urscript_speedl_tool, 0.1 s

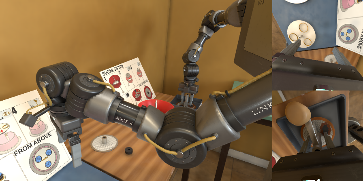R 329 499 1051, 0 100 0, 84 0 -55, 42. L -180 352 417, 0 100 0, -61 0 79, 110. Base. Camera 528, 1 38 93, 100 -2 0

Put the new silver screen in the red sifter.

speedl(in_tool([-0.003, 0.003, -0.039, 0.00, 0.00, 0.00]), a=5) # right
rq_move(158) # right
speedl(in_tool([0.000, 0.000, 0.000, 0.00, 0.00, 0.00]), a=5) # left
rq_move(0) # left
set_base([0.000, 0.000, 0.00])
